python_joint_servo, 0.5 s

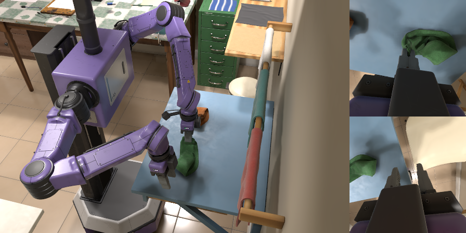R joints 98 85 89 126 -58 -107 81, 429 -338 932, 17 -1 -99, -9 -100 0, 40. L joints 128 -10 46 91 -24 -59 87, 433 -66 849, 0 0 -100, 10 -99 0, 4. Torso joints 681. Base. Camera 648 -963 1865, -21 69 -70, 97 26 -3
right.servo_j([1.710, 1.484, 1.558, 2.203, -1.014, -1.874, 1.406])
right.gripper.move(0.040)
left.servo_j([2.232, -0.172, 0.801, 1.590, -0.414, -1.026, 1.523])
left.gripper.move(0.004)
torso.move(0.681)
base.move(0.000, 0.000, 0.000)

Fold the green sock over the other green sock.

right.servo_j([1.710, 1.485, 1.558, 2.203, -1.013, -1.874, 1.406])
left.servo_j([2.169, -0.258, 0.873, 1.428, -0.393, -1.151, 1.474])
left.gripper.move(0.002)
